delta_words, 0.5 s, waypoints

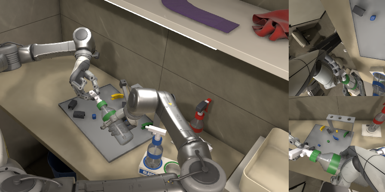R -51 782 775, -76 65 -3, 52 63 58, 34, tips 14 24 134, 24 79 136, 6 70 135, -11 71 132. L -118 724 880, 65 27 -71, 70 -58 41, 10, tips 16 -35 134, 25 -62 135, 8 -61 135, -11 -47 60. Base. Camera 976, 6 63 78, 99 -10 0

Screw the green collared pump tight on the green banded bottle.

R right 0 close 4t500499500i500500500m500490500r500497499 L right 2 down 1 away 2 tipaway 32 cw 14 tipright 38 close 10t498468487i497516493m498515493r500500500 B500500500
